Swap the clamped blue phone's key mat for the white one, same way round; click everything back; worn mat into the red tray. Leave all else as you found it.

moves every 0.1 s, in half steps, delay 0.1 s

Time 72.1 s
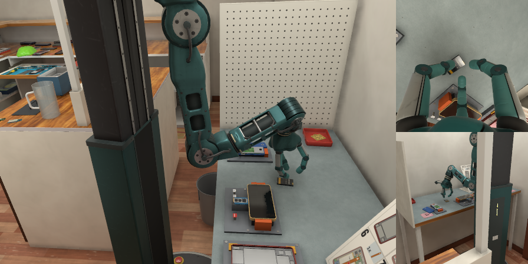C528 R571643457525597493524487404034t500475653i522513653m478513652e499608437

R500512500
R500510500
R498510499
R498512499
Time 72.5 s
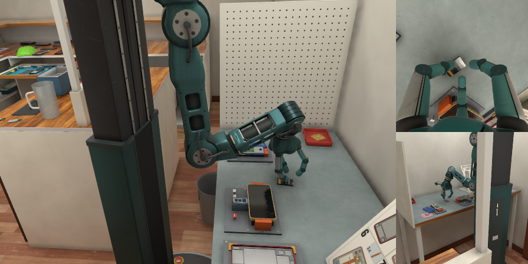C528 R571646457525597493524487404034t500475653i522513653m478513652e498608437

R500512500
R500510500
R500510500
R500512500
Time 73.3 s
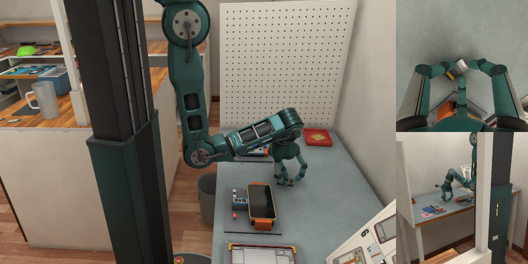C528 R571651457525597493524487404034t500475653i522513653m478513652e497608437

Rt500501500i499499500m501499500
Rt500505500i495497500m504498500
hold
Rt500505500i495497500m504497500
Rt500505500i496497500m500500499
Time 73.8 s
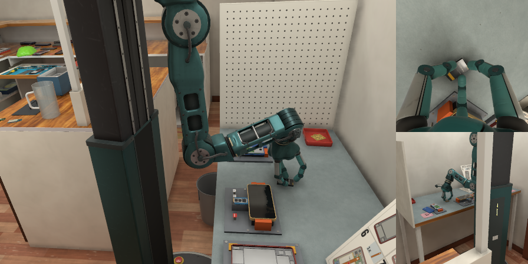C528 R570651457525597493524487404026t500479653i517510653m480512653e497608437

Rt500505498i495497497m506496497
Rt500509496i490494494m513493494
Rt500513493i486492491m519489490
hold
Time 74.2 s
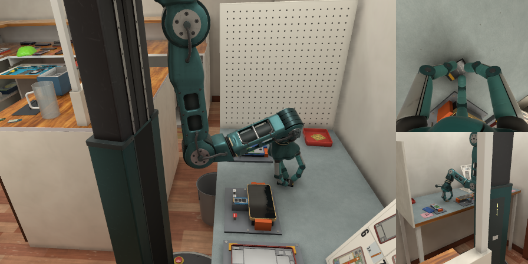C528 R571651457525597493524487404018t500480653i507504647m479512653e497608437

Ri495497497
Rt500513494
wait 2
R500492500
R500482502
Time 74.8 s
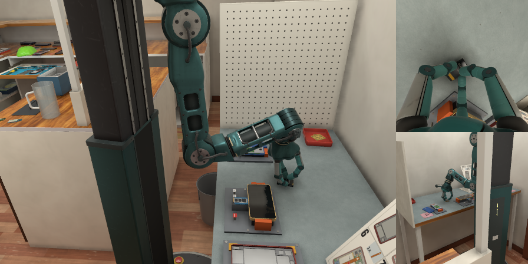C528 R571651457525597493524487404014t500480653i502501644m479512653e497608437

R496466509500498500500
R488456519500496500500
R472460544500494500500
R457470568500492500500
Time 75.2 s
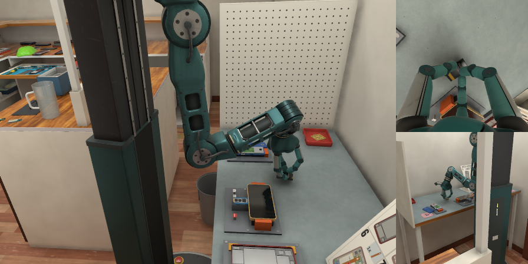C528 R569644459525597493525487404014t500480653i502501644m479512653e498608437

R450484580500492500500
R447494585500492502500
R447500585500490502500
R447502587502490500500
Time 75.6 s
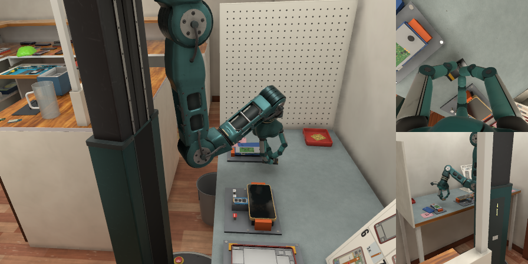C528 R559640476525597494531486406014t500480653i502501644m479512653e495608437

R449502585502492500500
R450502580502492501500
R462504563502494501500
R475508541500494502500
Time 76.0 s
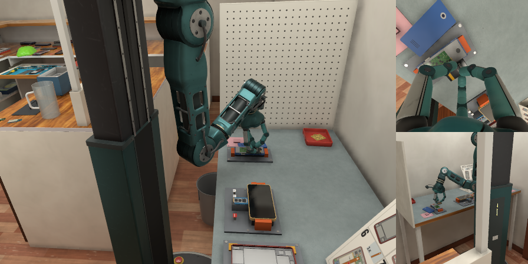C528 R547640496526597496538486408014t500480653i502501644m479512653e495608440

R488510519
R497510505
R500506500502500500500
hold
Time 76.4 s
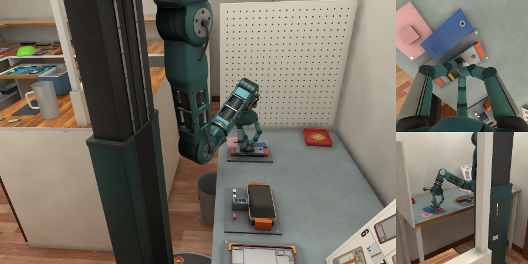C528 R545642500525597497539487409014t500480653i502501644m479512653e496608440

hold
R500502502500496500500
R499504502500492500500
R499506502
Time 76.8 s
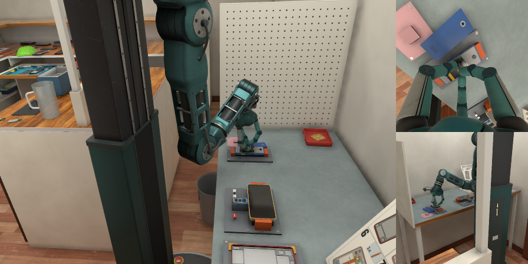C528 R545642500526597497540487409014t500480653i502501644m479512653e496608440

R500508500
R500510500
R500510500
R500512500
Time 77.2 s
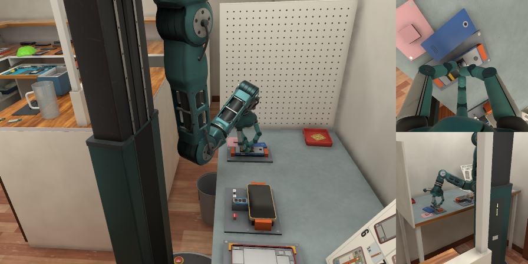C528 R544644501526597498542487410014t500480653i502501644m479512653e495608440

R500516500
R500518500
R500520500
hold
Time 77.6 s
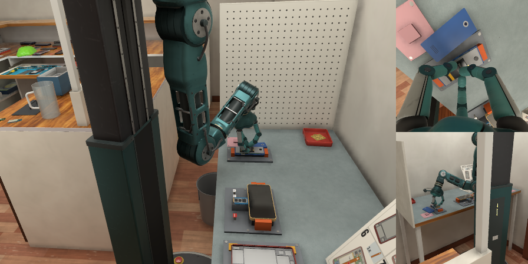C528 R544644501526597499543487410014t500480652i502501644m479512652e495608440

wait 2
R500512500498500500500t500511495i502501501m517490492
R500506500t500505498i508505505m511494496
Rt500496499i518510507m501500499
Rt500493500i519511507m498501500
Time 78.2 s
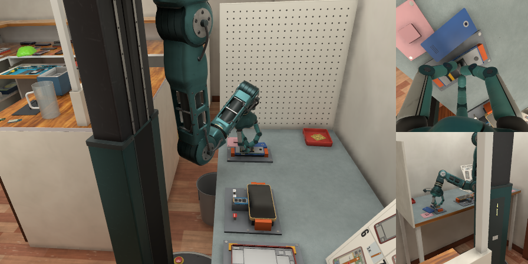C528 R544644501526597498543487411018t500480652i507504647m479512652e495608440

Rt500492501m497502500
Rt500492502
R500502500m496502501
Rt500494501
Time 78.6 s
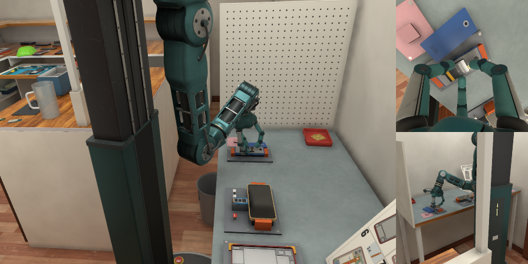C528 R544644501526597498543487411035t500475652i523513653m477513652e495608440

hold
Rt500501500m498501501
hold
Rt500503500
hold
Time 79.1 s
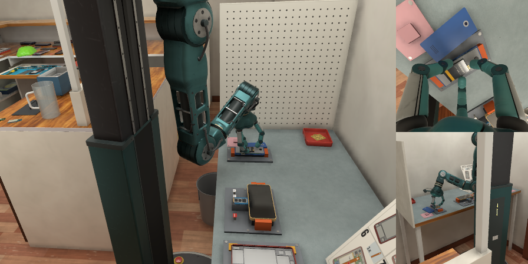C528 R544644501526597498543487411038t500472653i523513653m477514652e495608440

R500494500
R500484498t500497500i503502500m495503502
R502476491500500492500t500492500i508504500m493504500
R503476479498502484500
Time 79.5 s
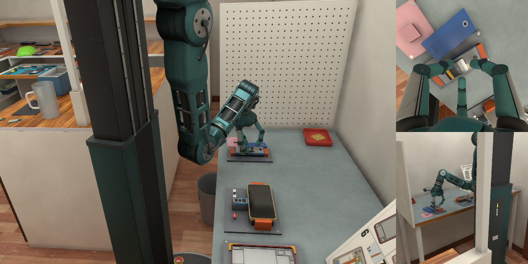C528 R545642500527596498543486411042t500471653i524514653m473515653e495608440

R502486458498502476500m497502499
R504494441499502469500
R505498429498502467500
R506502426498502466500
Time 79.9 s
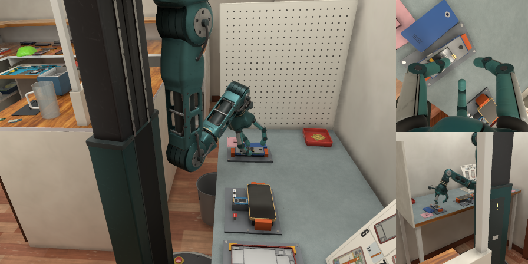C528 R546639490545589496538477410054t500465653i531518653m469518652e488608432

R506510433498502466500
R504516443498502466500
R503522464497502472500
R502524483497500480500
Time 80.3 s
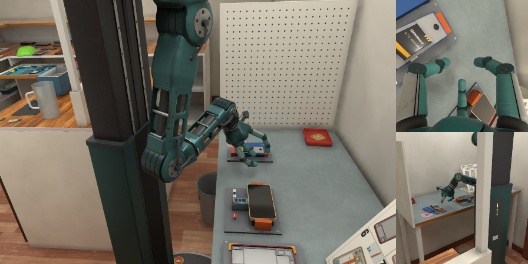C528 R548642476567574494529466410054t500465653i531518653m469518652e473603413

R500520494500500490500
R500514498
hold
hold
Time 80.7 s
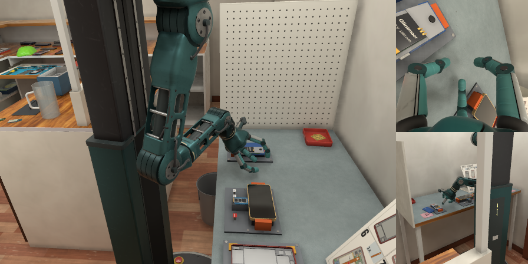C528 R548645475570571493527465410054t500465653i531518653m469518652e472602410

hold
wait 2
R500490500
R500478500t500497500i502501500m498501500
R498460500t500492500i507504500m493504500
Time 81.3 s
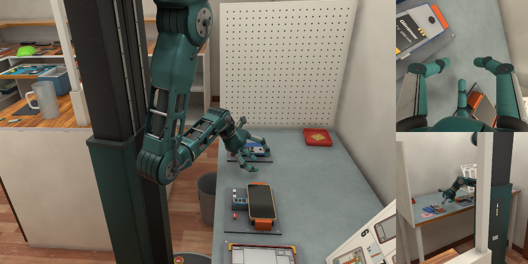C528 R548642475570571493527465410055t500464653i531518653m469518652e472602410

R494444501t500487500i512507500m488507500
R482436502t500484500i515508500m485508500
R469440501t500483500i516509500m484509500
R467462502
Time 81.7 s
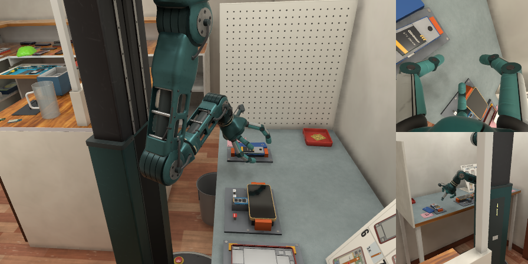C528 R545631475570571494527465410084t500449653i544525653m456525653e474602410

R474484502
R486496501
R496498501
hold
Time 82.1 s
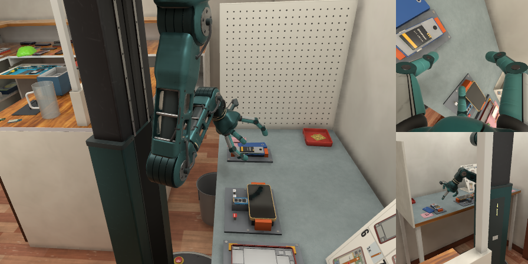C528 R540627475570571493527465410103t500440653i552530653m448530653e478602407

hold
hold
R505500513499500504500t500507500i496498500m505497500
R511500528497498513500t500512500i491495500m510494500
R517500553495496522500t500511500i490494500m510494500
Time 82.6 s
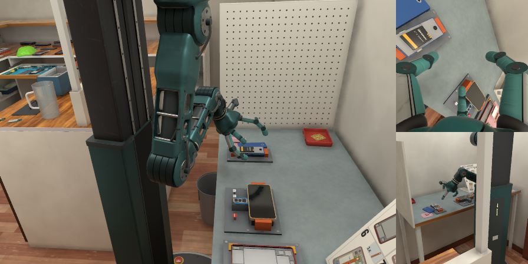C528 R541627477568573493528465411098t500444653i550529653m450529652e480604413

R526500578494496526500i490494500m510494500
R531498591495496528500t500508500i490494500m510494500
R532498595495496528500t500511500i490494500m510494500
R532502595495496528500t500512500i489494500m510494500
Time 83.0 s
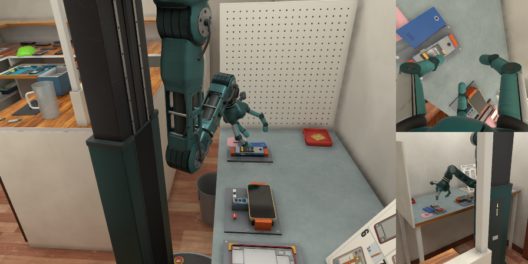C528 R545627492555583492536468413074t500454653i540523653m461522653e490608433

R531508591497496528500t500503499i496498499m504498499
R528526582497496528500t500507498i490494497m510494497
R526544570497496528500t500501500i499499500m501500500
R515548544498496523500t500506499i494496499m505497499
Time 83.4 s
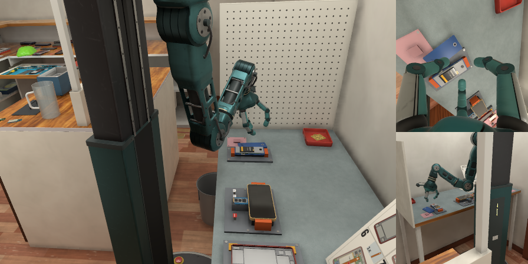C528 R552631512537592490545473415053t500464652i530517652m470517652e505605455

R506544517500498516500t500500501i501501501m498501501
R501530504500498508500t500503499i496498499m504498499
R498514500t500499501i502501501m498501501
Ri502501501
